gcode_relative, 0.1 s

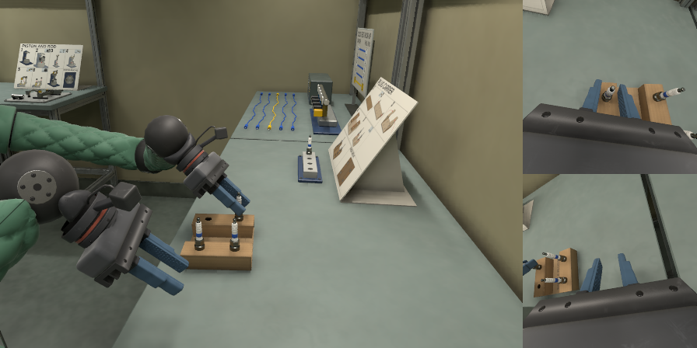R 869 -178 98, 68 24 -69, 14 -97 -21, 30. L 903 109 69, 75 -4 -66, -5 -100 0, 30. Base. Camera 1050 -592 430, -14 92 -38, 99 15 2

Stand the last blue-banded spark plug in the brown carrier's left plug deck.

T2 G91 G1 X-1.2 Y0.6 Z4.4
